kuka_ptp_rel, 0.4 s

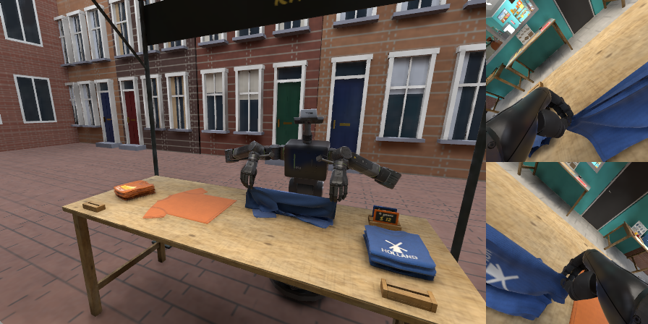R joints 95 52 -68 113 -117 88 -123, 533 -213 141, -1 0 -100, 100 0 -1, 0, tips 17 45 122, 23 59 126, 3 58 125, -13 52 122, -27 54 109. L joints 84 48 -55 113 58 -95 53, 534 211 141, -1 0 -100, -100 0 1, 0, tips 13 -48 121, 21 -57 125, 4 -57 125, -13 -52 122, -28 -54 109. Torso joints 183. Base. Camera 1614 242 545, -88 -41 -22, -42 91 0

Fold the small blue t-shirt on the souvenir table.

R: PTP_REL {A1 -2.20, A2 -1.50, A3 -1.47, A4 -3.76, A5 -2.76, A6 -3.40, A7 -1.38}
L: PTP_REL {A1 -2.11, A2 -1.31, A3 -1.37, A4 -3.89, A5 -2.93, A6 3.72, A7 -1.88}
